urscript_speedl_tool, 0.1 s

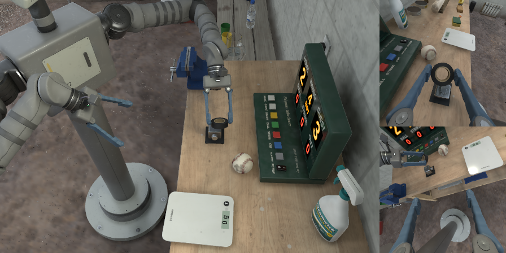R -257 723 630, 62 77 14, -14 28 -95, 124. L 56 838 728, 2 62 -78, -100 -1 -4, 60. Camera 1843, -5 77 64, 100 6 0

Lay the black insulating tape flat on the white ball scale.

speedl(in_tool([0.000, 0.000, 0.000, 0.00, 0.00, 0.00]), a=5) # right
rq_move(0) # right
speedl(in_tool([0.127, 0.091, 0.171, 0.27, -0.31, -0.30]), a=5) # left
rq_move(160) # left
